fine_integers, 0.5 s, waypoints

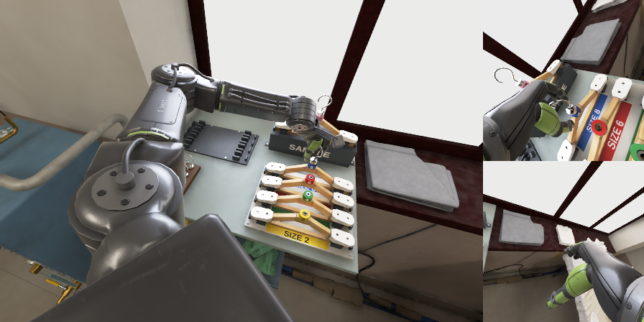R 578 -113 399, 0 0 -100, 100 0 0, 96, tips 15 -12 123, 21 106 124, 4 106 125, -13 107 122, -28 104 102. L 537 315 145, -1 0 -100, -100 -4 1, 40, tips 14 -19 125, 24 -74 125, 6 -74 125, -10 -40 66, -22 -39 60. Base. Head 54 48. Camera 70 66 644, 39 54 -74, 81 -59 0
57850,-11280,39917,-22215,-22209,53,9600,1494,-1203,12306,2111,10564,12424,395,10632,12533,-1255,10668,12163,-2815,10435,10223,53725,31477,14468,22582,-21758,-94,4042,1448,-1894,12461,2369,-7445,12515,589,-7428,12533,-979,-3993,6585,-2153,-3926,5963,0,0,0,9438,8335

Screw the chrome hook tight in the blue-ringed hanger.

57872,-11327,39932,-22215,-22210,46,9600,1492,-1200,12307,2112,10562,12425,393,10631,12533,-1256,10666,12164,-2816,10434,10224,53673,31116,14198,30123,-8802,23,4039,1455,-1903,12463,2358,-7495,12512,588,-7422,12536,-982,-3985,6579,-2112,-3862,5887,-2,4,2,9434,8334
